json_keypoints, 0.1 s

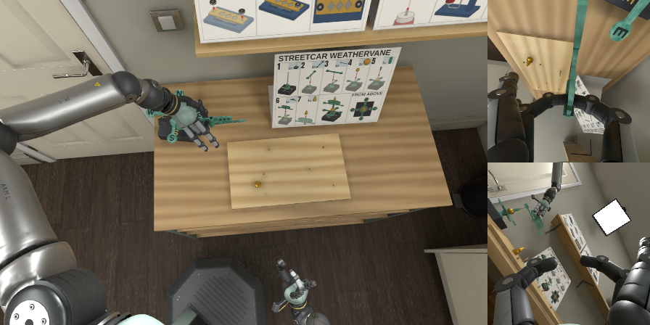R 388 -57 949, 36 69 62, -7 -65 76, 32, tips 0 -26 129, 23 102 129, 0 24 131, -23 103 129. L 557 424 1082, 39 -40 -83, 67 74 -4, 0, tips 0 11 128, 23 -82 144, 0 -6 130, -23 -86 142. Base. Camera 335 71 1960, 21 19 -96, 66 -75 -1
{"right": {"points": [345.2, -140.1, 874.2, 389.8, -40.0, 929.5, 386.3, -73.5, 968.8], "thumb": [0.0, -25.8, 128.8], "index": [23.0, 102.3, 129.1], "middle": [0.0, 23.7, 130.7], "ring": [-23.0, 102.7, 129.2]}, "left": {"points": [509.7, 472.0, 1182.0, 563.3, 431.6, 1082.0, 549.9, 416.8, 1082.9], "thumb": [0.0, 10.9, 128.5], "index": [23.0, -82.4, 143.6], "middle": [0.0, -6.1, 130.5], "ring": [-23.0, -85.7, 142.1]}, "base": [0.0, 0.0, 0.000]}

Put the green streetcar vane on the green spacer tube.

{"right": {"points": [345.1, -140.1, 874.2, 389.8, -39.8, 929.2, 386.3, -73.7, 969.0], "thumb": [0.0, -26.0, 128.9], "index": [23.0, 102.6, 128.8], "middle": [0.0, 23.9, 130.6], "ring": [-23.0, 102.6, 129.3]}, "left": {"points": [490.9, 521.2, 1216.7, 543.0, 478.5, 1116.8, 528.8, 464.4, 1117.5], "thumb": [0.0, -2.9, 119.3], "index": [23.0, -82.4, 143.5], "middle": [0.0, 16.8, 112.3], "ring": [-23.0, -88.8, 140.0]}, "base": [-0.1, 0.1, 0.000]}
